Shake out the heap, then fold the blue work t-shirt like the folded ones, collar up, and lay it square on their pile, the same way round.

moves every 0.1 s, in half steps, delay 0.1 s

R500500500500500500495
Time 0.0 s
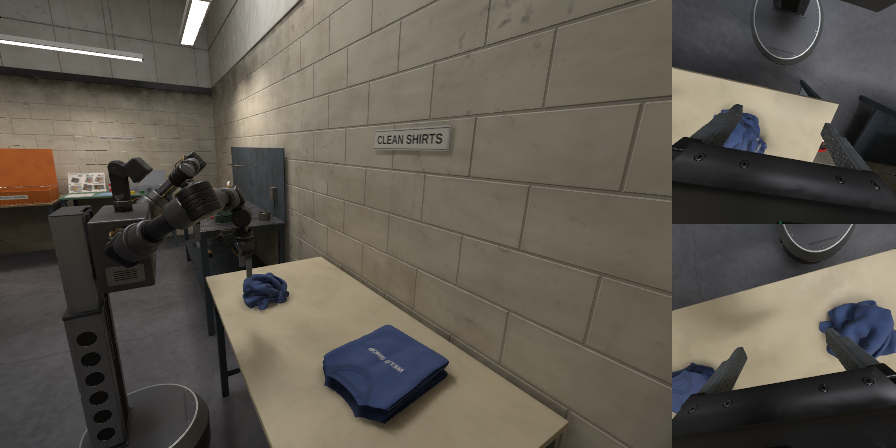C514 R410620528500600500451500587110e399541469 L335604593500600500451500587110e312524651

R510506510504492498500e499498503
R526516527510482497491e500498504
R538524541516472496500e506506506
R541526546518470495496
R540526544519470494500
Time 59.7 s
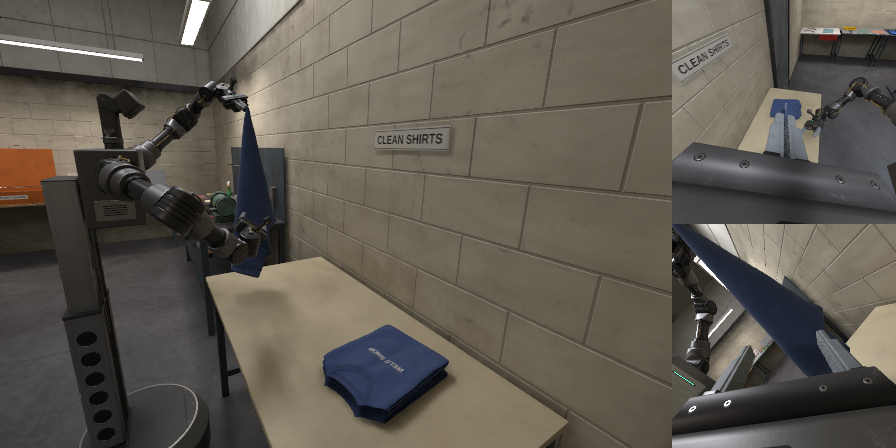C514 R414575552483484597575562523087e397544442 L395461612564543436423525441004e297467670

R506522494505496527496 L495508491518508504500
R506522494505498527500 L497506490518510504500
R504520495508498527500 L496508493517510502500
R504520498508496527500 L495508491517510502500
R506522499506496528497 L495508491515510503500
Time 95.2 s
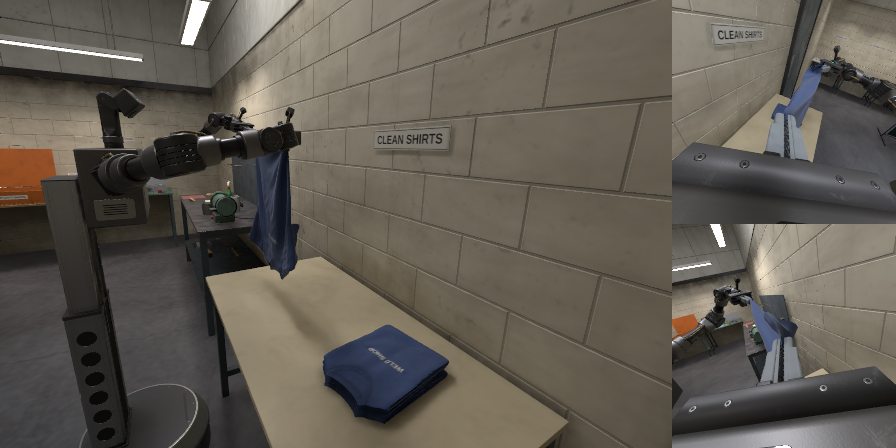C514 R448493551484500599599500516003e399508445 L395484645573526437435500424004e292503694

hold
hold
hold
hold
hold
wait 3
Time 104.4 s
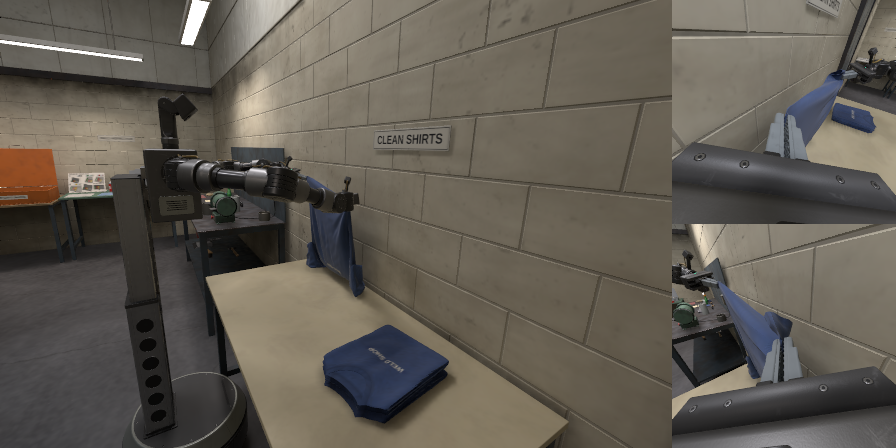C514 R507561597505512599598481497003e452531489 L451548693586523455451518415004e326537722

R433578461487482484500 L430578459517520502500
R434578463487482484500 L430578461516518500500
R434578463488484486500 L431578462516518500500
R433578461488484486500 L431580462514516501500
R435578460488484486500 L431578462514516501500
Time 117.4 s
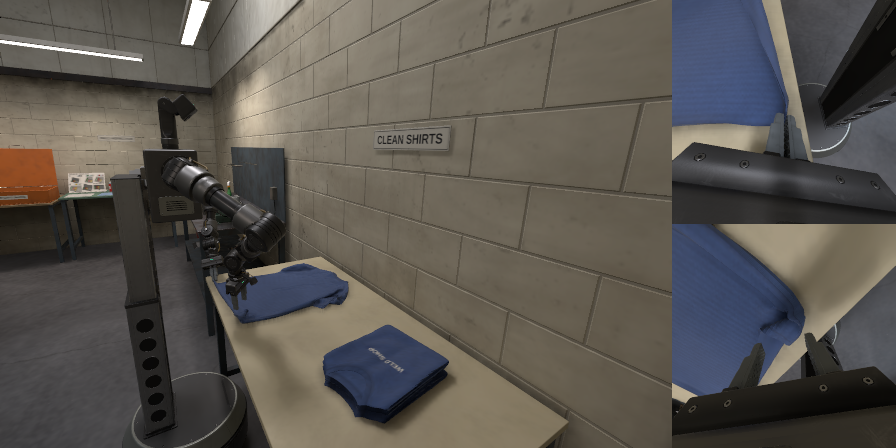C514 R397664543499599514463513408057e442570491 L336677628529572437404520478004e306579711

R487512509482586505500e514522604
R485512510482586505500
R484512509482582505500
R489508506488556502500
hold
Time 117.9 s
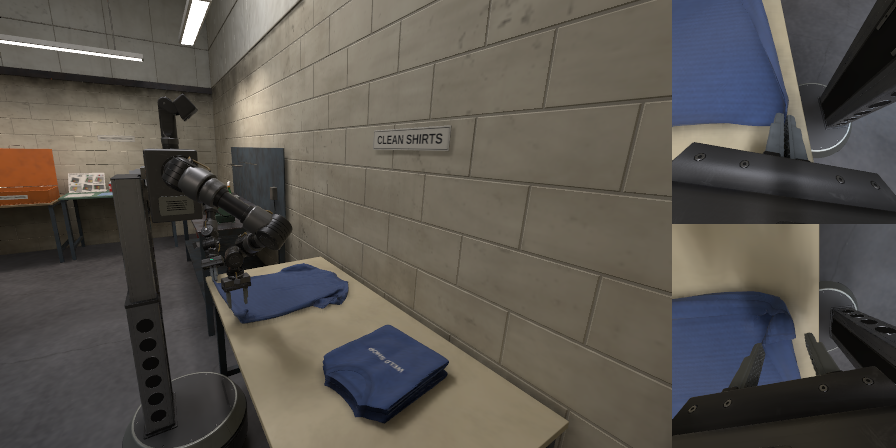C514 R394666545500600501414501449057e444575511 L336678629529572437404520478004e306578711

hold
hold
hold
R499524498498500501496
R497546499498502501491
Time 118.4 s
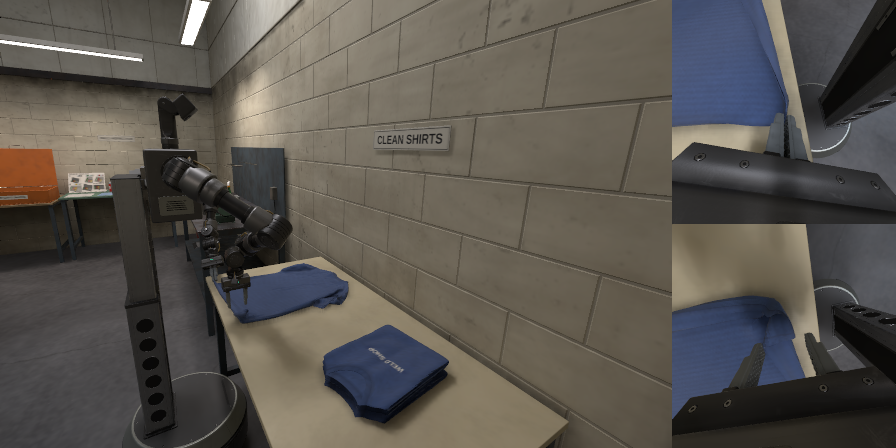C514 R394668545500600500413500450053e443576512 L336677628529572437404520478004e306578711

R496560497
R496554497
R496536497
hold
R500502500
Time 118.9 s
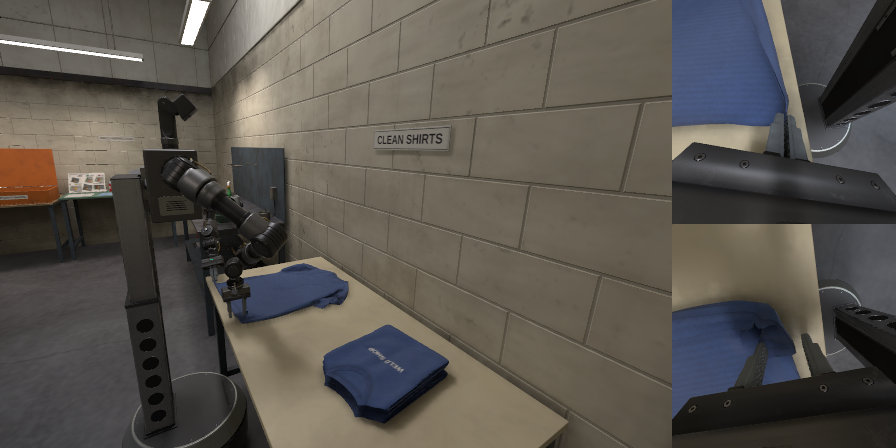C514 R393678545500600500413500451048e439581508 L336677628529572437404520478004e306578711

R500500500500500500488
hold
hold
hold
R500500500500500500490
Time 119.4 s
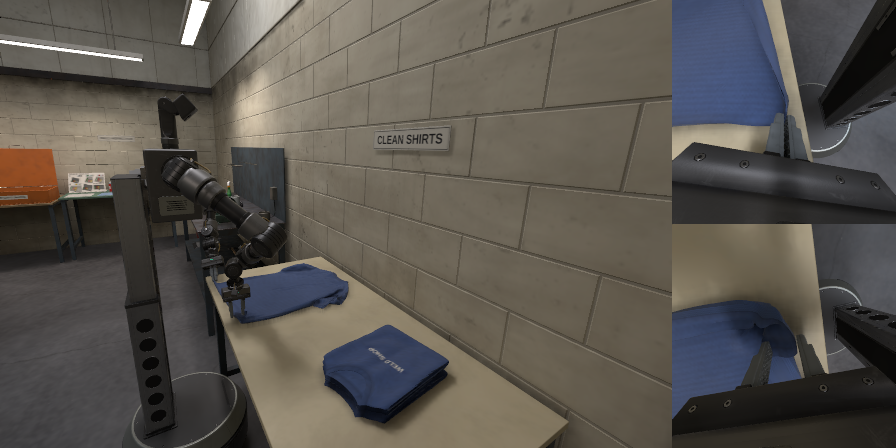C514 R393678545500600500413500451036e439581508 L336677628529572437404520478004e306578711

R500500500500500500490
R500500500500500500497
hold
R500500500500500500490
hold
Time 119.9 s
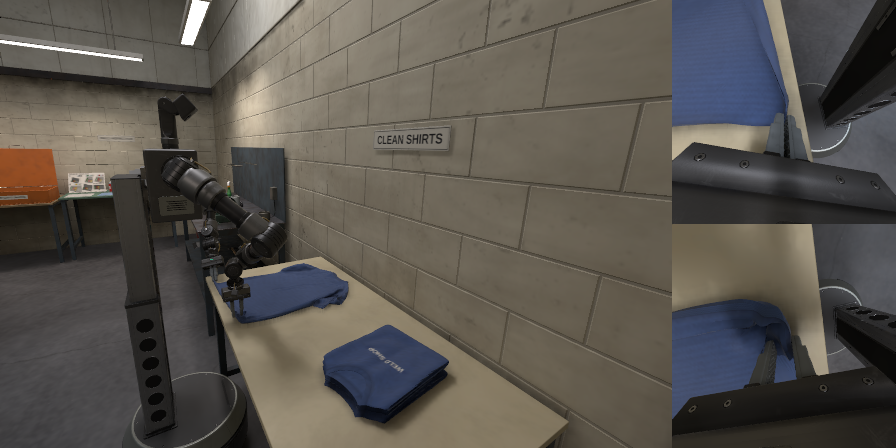C514 R393678545500600500413500451013e439581508 L336677628529572437404520478004e306578711

hold
hold
R500500500500500500494
R500500500500500500494
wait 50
R497488495500484500500 L502500499501500502500
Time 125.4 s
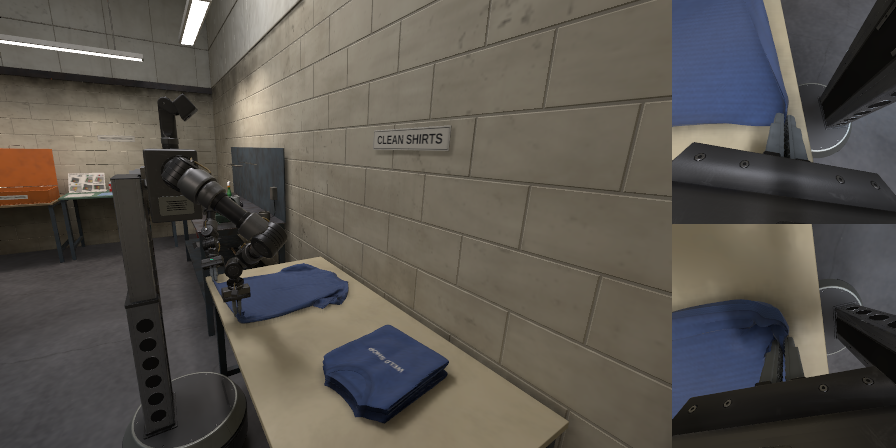C514 R393678545500600500413500451006e439581508 L336677628529572437404520478004e306578711

R495476491500468500500e514482508 L503500496
R495470487500458500500e516478509
R495474487500458500500 L503500496498498501500e492504498
R496478484500458500500 L503500496e486506499
R495482482500458500500 L502500495e487506498
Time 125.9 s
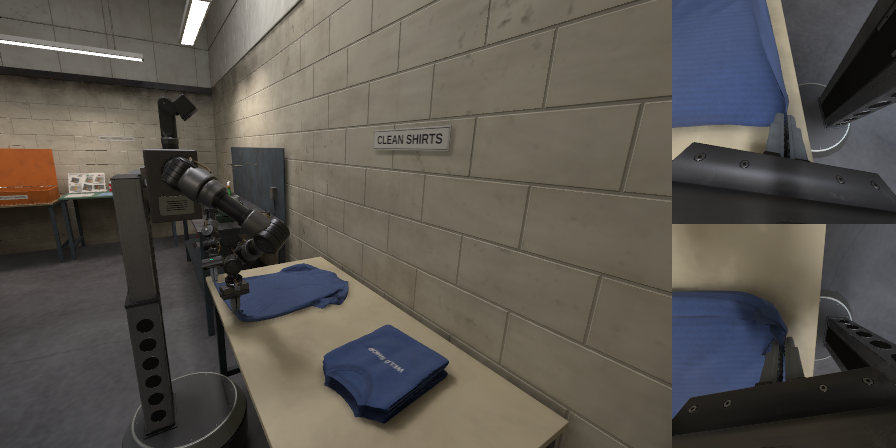C514 R392673542500600500429500429005e442577509 L337677628529572437404519477004e306579711

R495484482500458500500 L502500495501500502500e495504498
R495488482498458501500e499498482 L504500495
R498492483498458501500e493504470 L503500496499498503500
R497496481500458500500e493504470 L502500495
R497500481500458500500 L502500495
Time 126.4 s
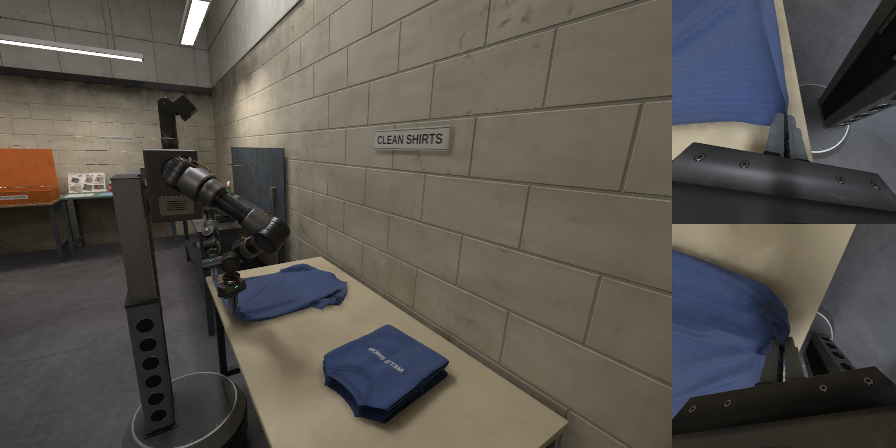C514 R392670538500600499459499409005e442576504 L338678627529572437404517476004e305580710

R497502481500458500500 L502500495
R499504485500458500500 L503500496
R498506483500458500500 L503500496498498501500
R497508481500458500500
R498510480500458500500e491502466 L500500496
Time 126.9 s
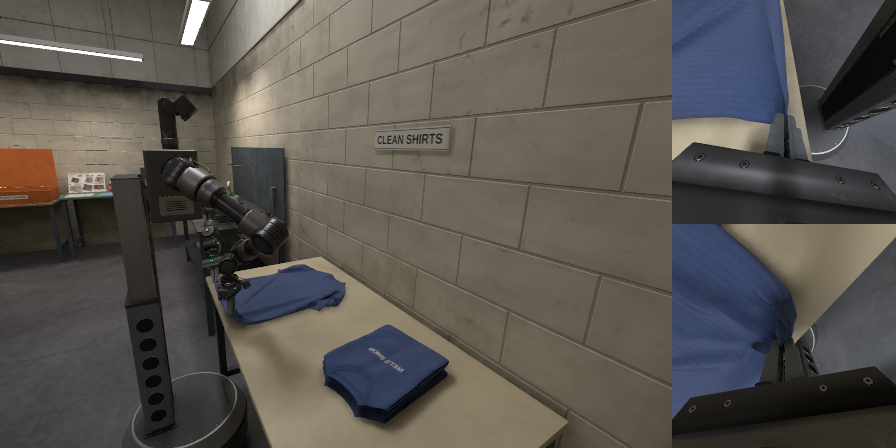C514 R391671534500600500493499400005e441576500 L338678626529572437405517475004e306581710

R498514480500458500500e484506459 L502502495501500502500
R498516480500458500500e485504460 L502502495
R500518479500458500500 L503502496
R500518479500458500500 L501500497500498500500
R500522479500458500500 L503500496
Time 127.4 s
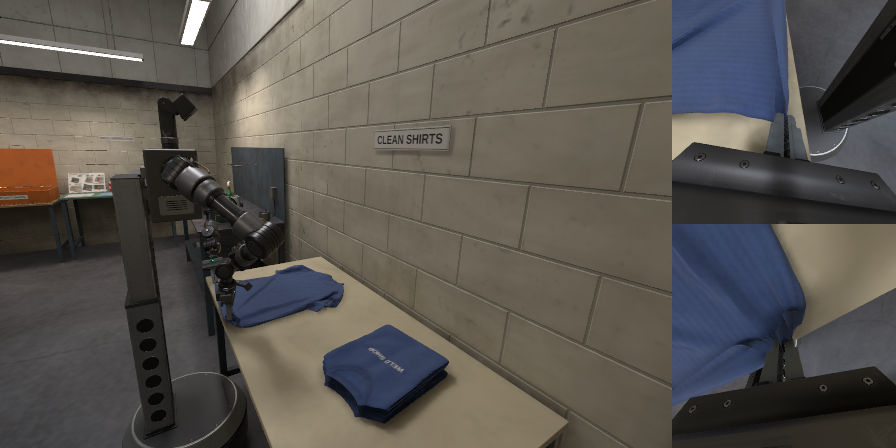C514 R390674530500600500528500404005e438577492 L339678624529572437405516475004e306581709

R500522479500460500500e487504473 L501500497499498503500
R500516484500474500500e489504476
Re493502488 L500500500
R501502497500498500490
hold
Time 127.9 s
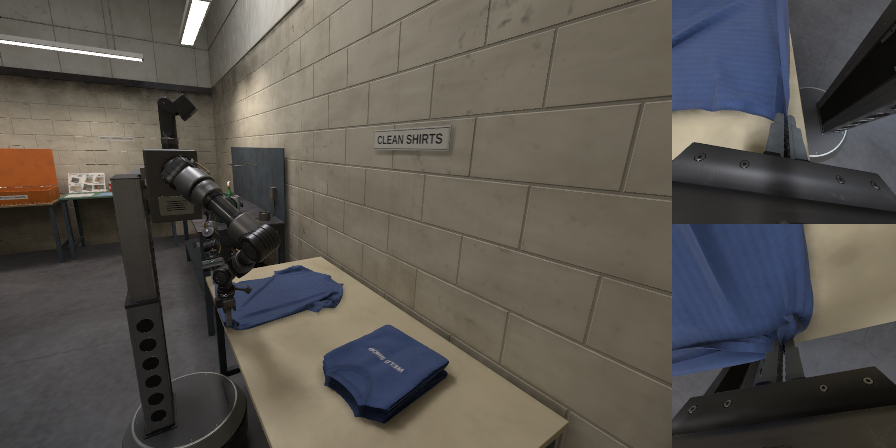C514 R390678527500600500549500413006e436577488 L339678623529572437405515474004e307582709

hold
hold
hold
R501500497
hold
hold
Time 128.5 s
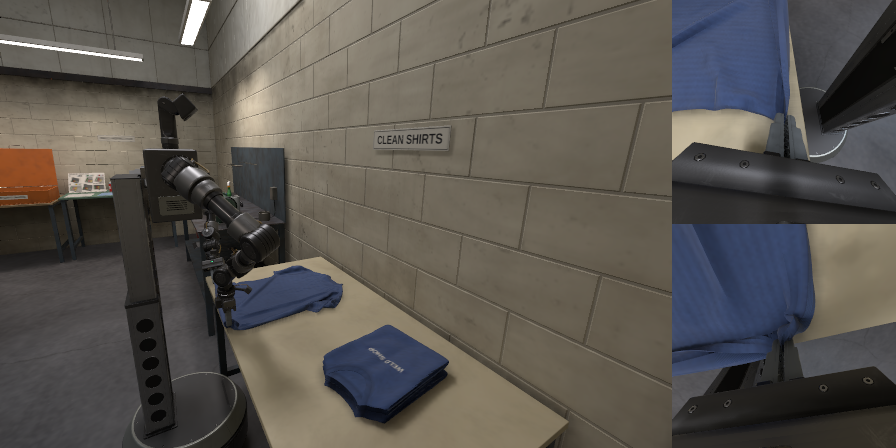C514 R390678527500600500549500413004e436577488 L339678623529572437405515474004e307582709

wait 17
R501500497498500501531
hold
hold
hold
hold
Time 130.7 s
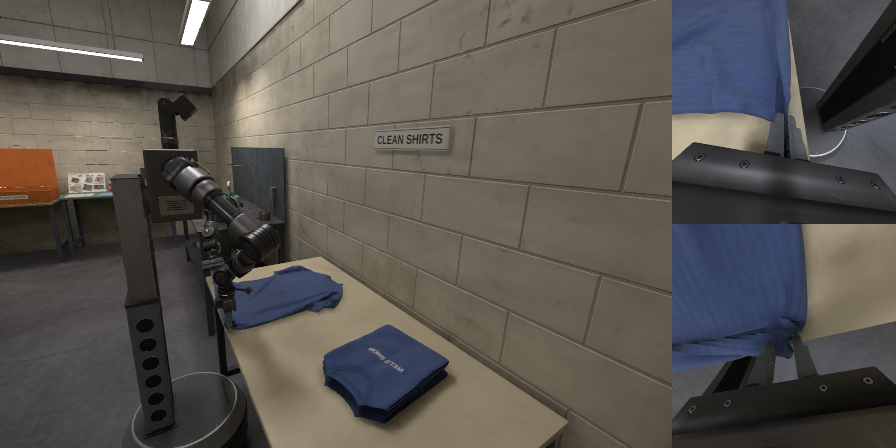C514 R390678526499600500549500413035e436577488 L339678624529572437405515474004e307582709

hold
R500488500499500498513
R503460496
R509434495500500500507
R520424498
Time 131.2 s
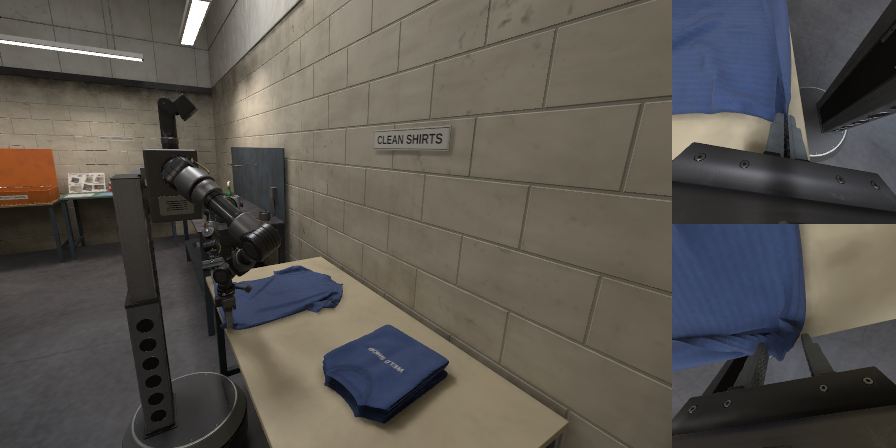C514 R391673526500600499549499413054e438574488 L339678624529572437405515474004e307582709

R529424502500500500505
R534426504
R530436502
R519464501
R506488499
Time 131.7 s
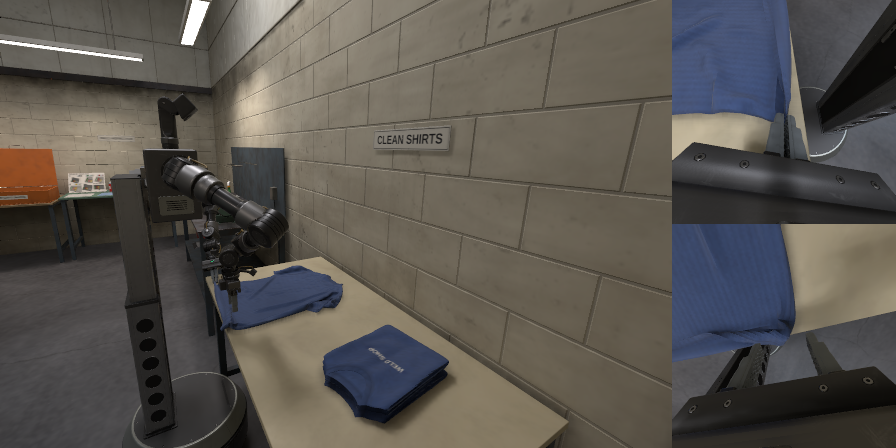C514 R397656526500600500549500413060e445563489 L339678624529572437405515474004e307582709

hold
hold
L500502500500500500527
hold
L500500500
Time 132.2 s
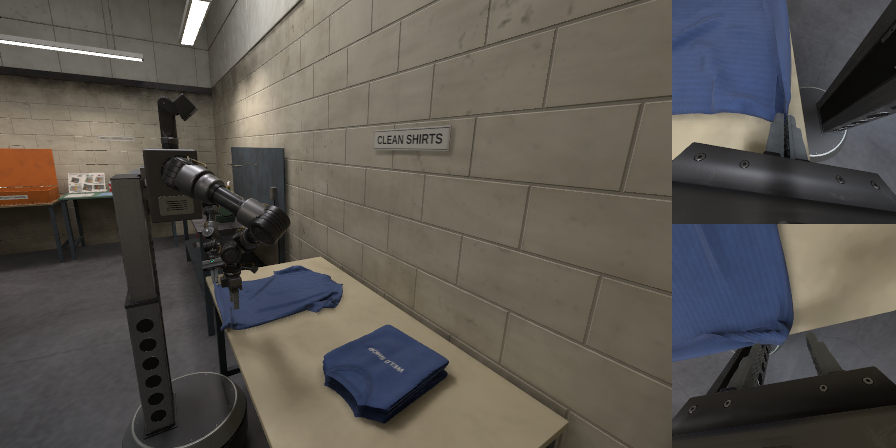C514 R398655526500600499549500413060e445563490 L339678624529572437405515474011e307582709

hold
R500498500 L500498500500500500503
R507482508500488500500e513486520 L494494510
R514460517502472499500e525468537 L486486521500500500504
R521444530502460499500 L482476530503498501500
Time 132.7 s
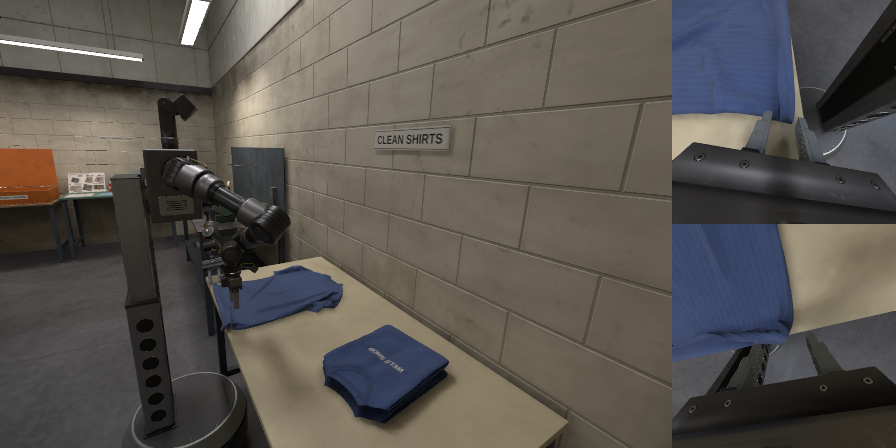C514 R398653527500600500553500415060e447560493 L338677625529572437405515474038e305580710

R523438533500458500500 L484470534505494504506
R524440535500458500500 L491460533509488509500
R524444535500458500500 L498452533512484514505e466458525
R524448539500460500500e530424570 L504442532513484516500e468456525
R524450539498464501500e532372612 L510438531512486514500e481454524
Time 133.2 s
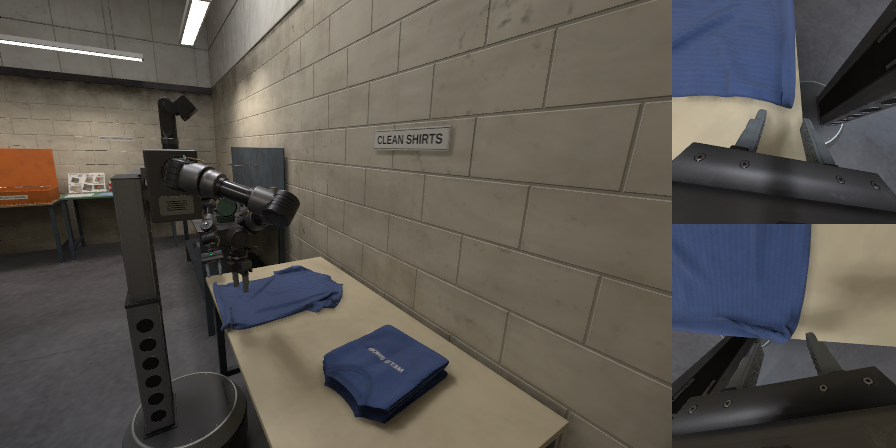C514 R404639535500600501579500439060e454547506 L336668633529578444406511467049e298571716

R528448542500466500500e524334635 L515434528512484514503e499452523
R533442548502464499500e505342605 L526430527515482515500e520452521
R535440551503462501500e495378546 L538424523517478518500
R532444551505462502500e495428491 L553418517518478520500
R533450548506466503500e498458462 L566414512518478520503
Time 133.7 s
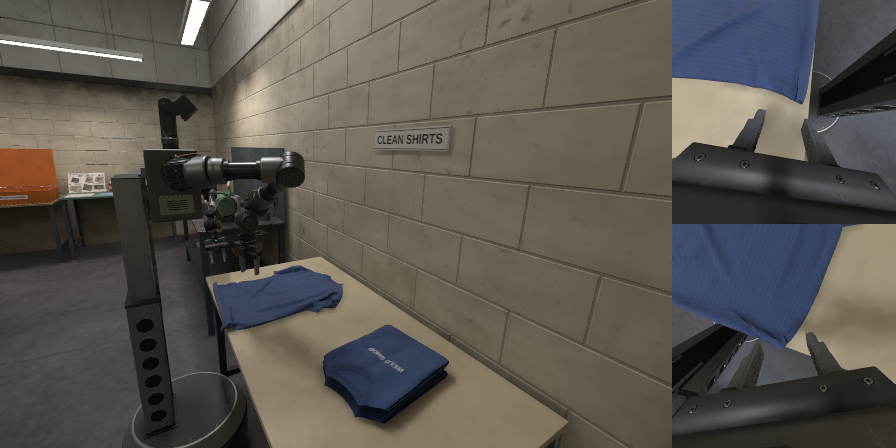C514 R411626547500600501594501466060e456515525 L342651640525587458412503453052e305558721

R533454548506470503500e498484455 L575416511517482518500
R534456550505474502500e500492459 L576420513515484515500
R531456552504474500500e500498470 L578422517512484514500
R528458551504476500500 L574422514512486514503
R527458549504478500500 L575420511512486514500
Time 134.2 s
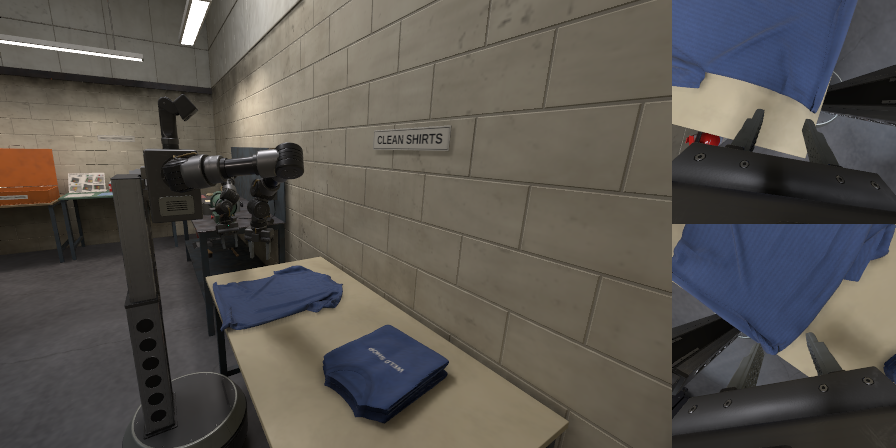C514 R419614559498600506600503491060e456512516 L360631643519594472420499440058e338536718

R528460546504480500500 L576420509512488514500
R529460545504480500500 L578422510511488512500
R530460547504480500500 L578422510511488512500e557392450
R530460550503482501500 L578422510510488510500e546398450
R527460549503482501500 L576422511510488510503
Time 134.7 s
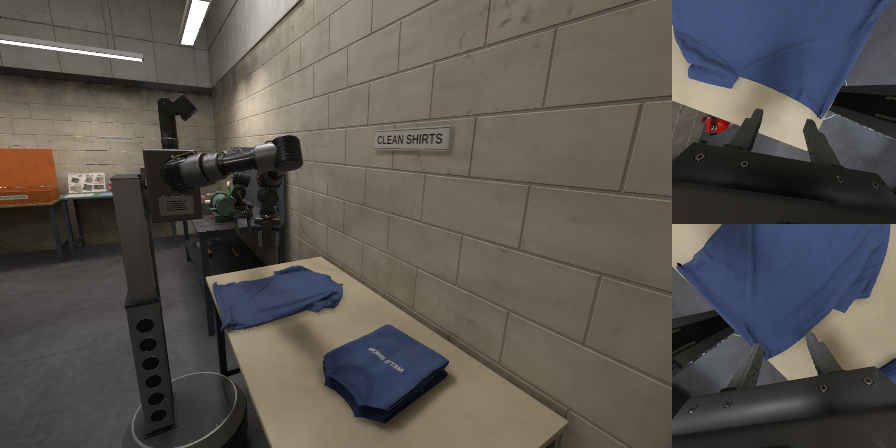C514 R426605570496600509600503508060e454504518 L378612645512598483427497432058e355509706

R528462546503482501500 L576422509508488511500
R524466539504484500500 L567430506508490510500
R515480524 L540458503
hold
hold
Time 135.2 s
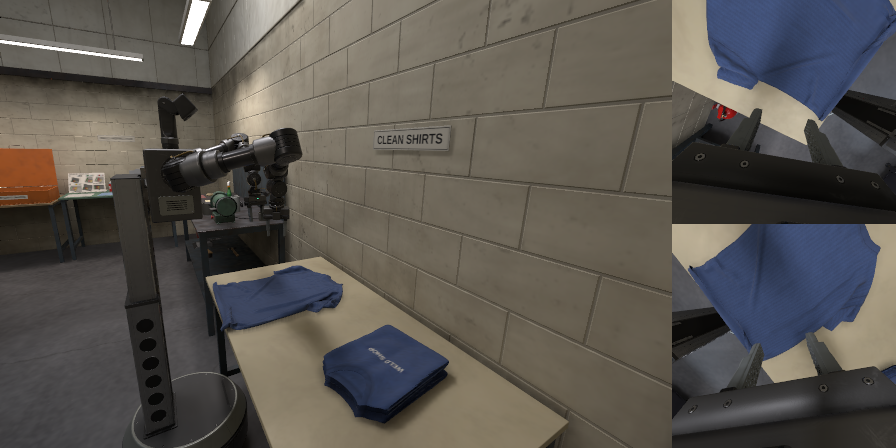C514 R432597579494599510598504520060e453500520 L393597647506599490432496427061e359497699

R498498501500500500500
hold
hold
hold
hold
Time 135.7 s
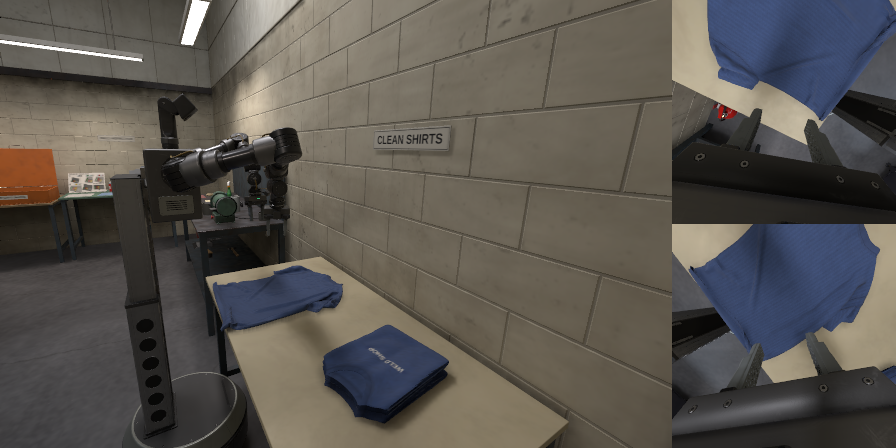C514 R431597579494599510598504520060e453500520 L393597647506599490432497427061e359497699

hold
R498500501 L497498499
L496498497
hold
hold
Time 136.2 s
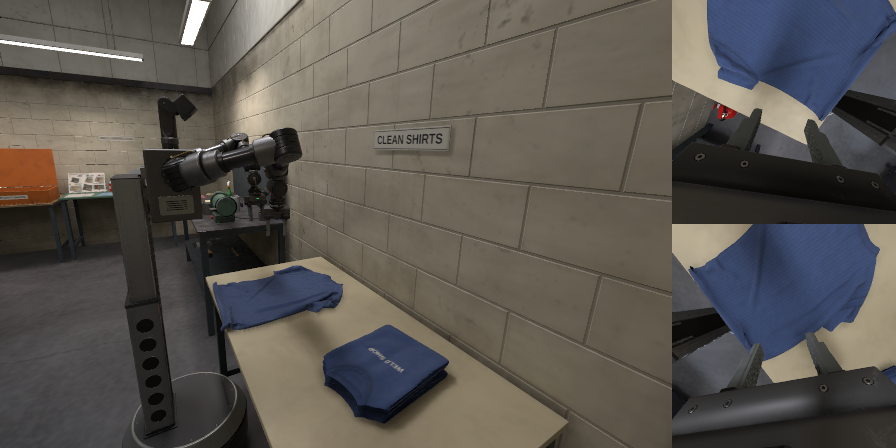C514 R431597579494599510598504520060e453500520 L392597647506599490432497427061e359497699

hold
B500500498
B500500487
B500500469
R500500496 B500500453
B500500445
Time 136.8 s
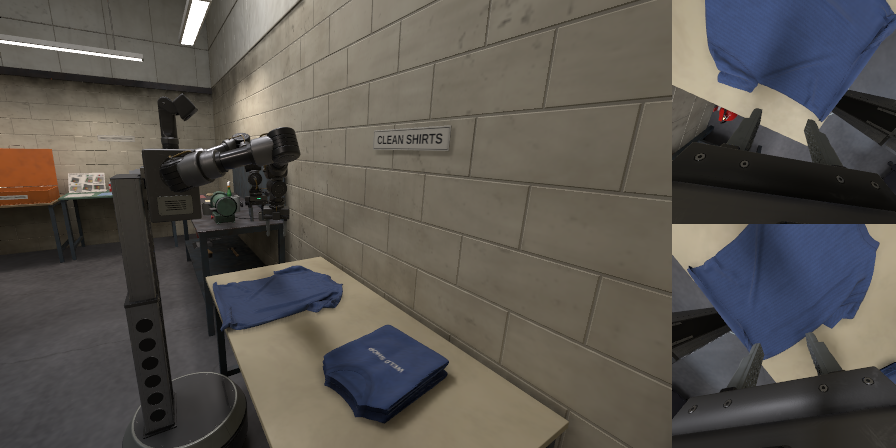C514 R432597573495599510599503514060e449500510 L396597643506599489428496431061e369497695

L502498492 B500500448
R501500497 B500500461
B500500481
L496500509
R497498511 L497502511 B500500500
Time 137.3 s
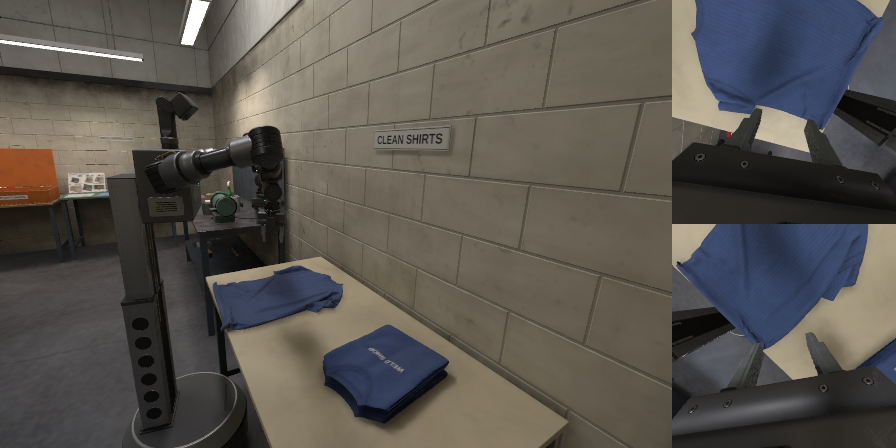C514 R432597555496599512600504501060e442500494 L406596629504599489419497441061e384497688

B500500498
B500500495
B500500493
B500500491
B500500490
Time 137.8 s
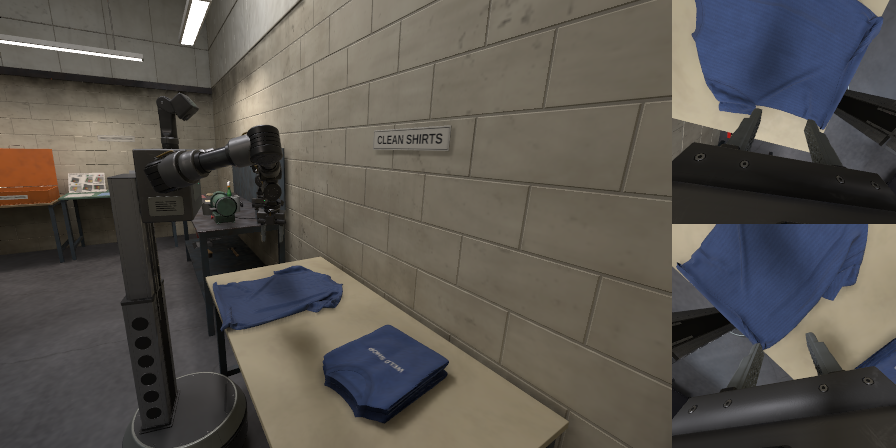C514 R432597555497599511600504499060e441500492 L407597629504599489419497442061e386497687

B500500489
B500500488
B500500486
B500500485
B500500484
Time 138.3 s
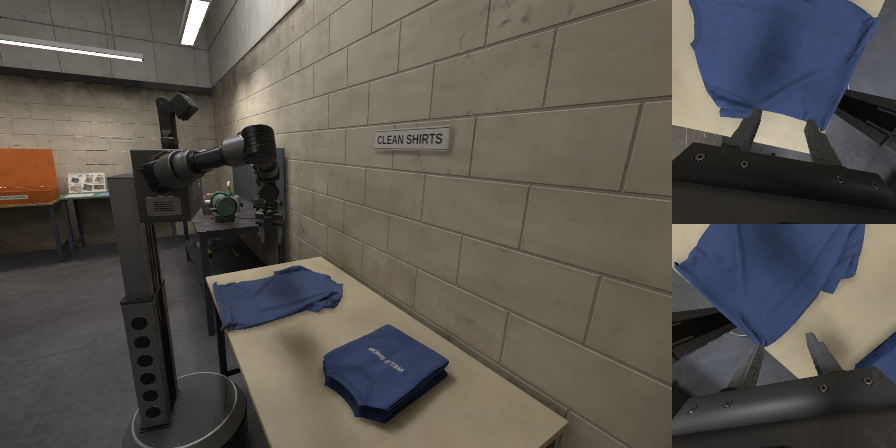C514 R431597550497599511600504495060e437500487 L409597625504599488416497446061e391497683

B500500484
B500500483
B500500482
B500500482
B500500482
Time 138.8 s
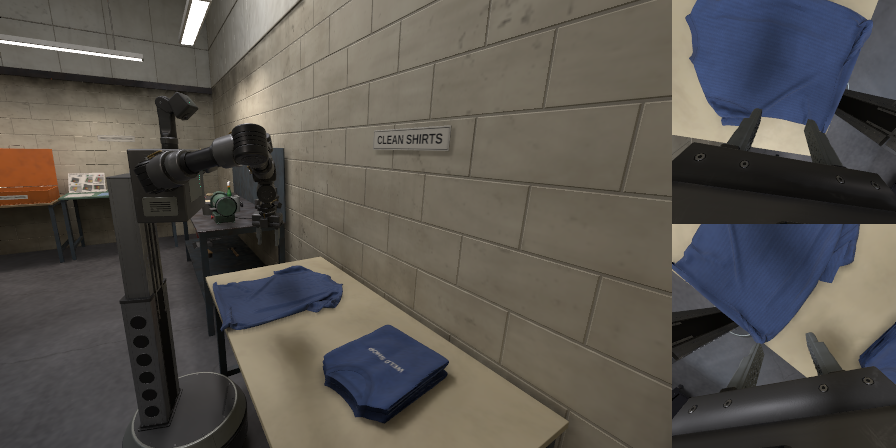C514 R430597543498599512599504489060e432500479 L413597619503599488413497451061e398497678

B500500482
B500500482
B500500482
B500500481
B500500482
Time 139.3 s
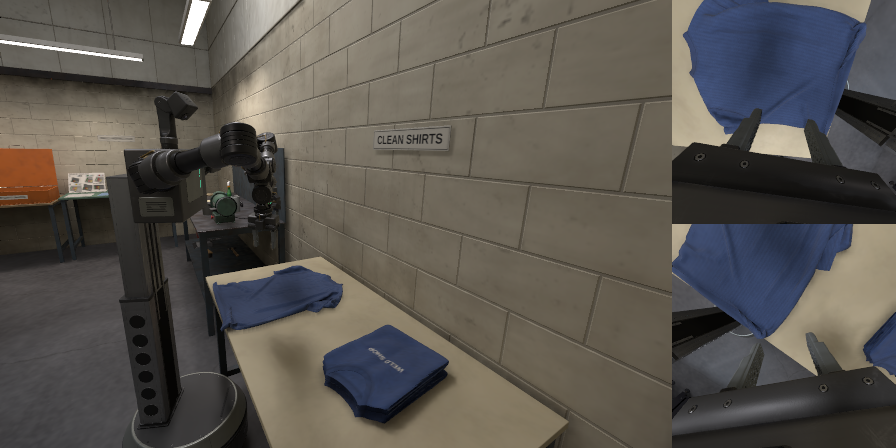C514 R428597535499599512598504482060e426500472 L416597612502599488410497457061e405497673

B500500483
B500500484
B500500484
B500500485
B500500487
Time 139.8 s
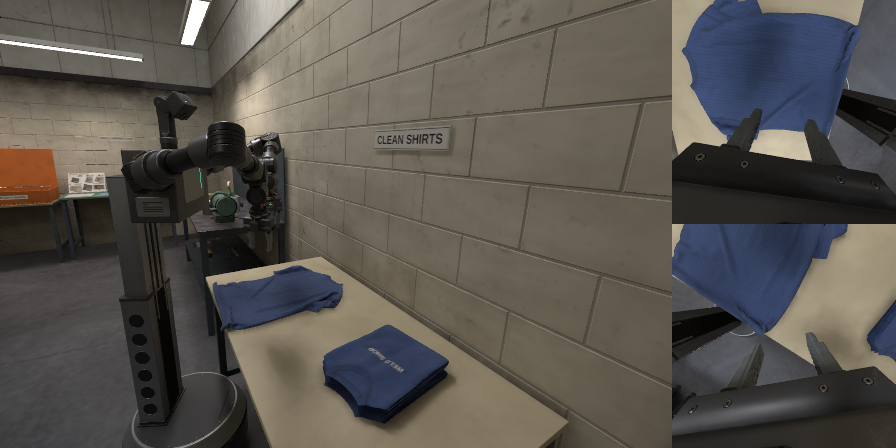C514 R426597528499599512597504476060e420500465 L419597606501599488407497462061e412497667

B500500488
B500500489
B500500490
B500500492
B500500493
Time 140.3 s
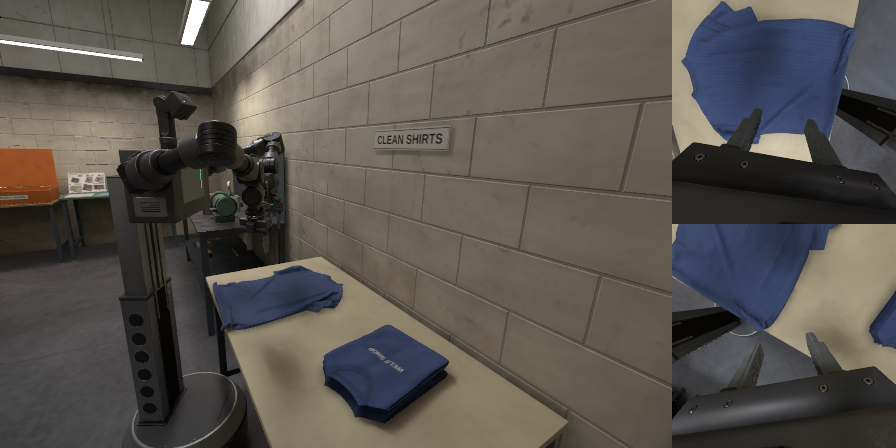C514 R424597524500599512596504472060e416500461 L420597602501599488406497466061e415497663

B500500494
hold
B500500498
hold
hold
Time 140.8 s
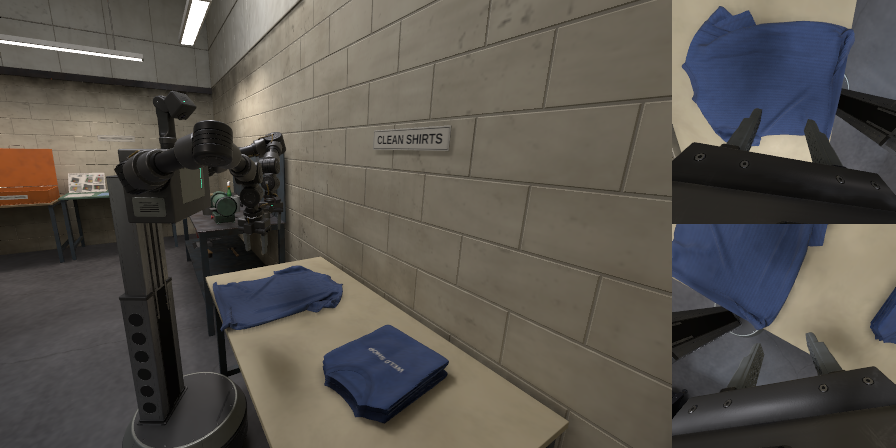C514 R423597522500599512596504471060e415500460 L421597600501599488405497468061e417497662

hold
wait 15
R500502500 L500502500
R500508500e500508500 L500508500e500508500
R500520500e500520500 L500520500e500520500
R500534500e500534500 L500534500e500534500
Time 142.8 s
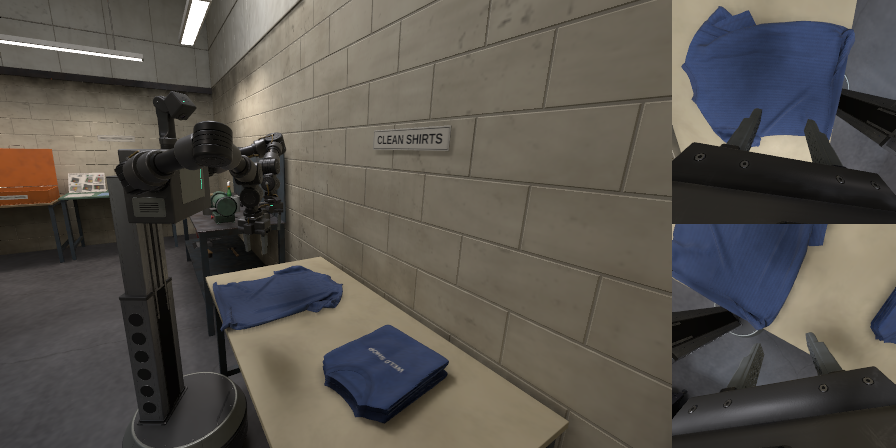C514 R423599522500599512596503471060e415502460 L421599600501599488405497468061e417499662

R500546500e500544500 L500546500e500544500
R500556500e503554501 L500556500e502554499
R500558500e503556501 L500558500e503556501
R500552500e502552499 L500552500e503552501
R500546500e500548500 L500546500e500548500
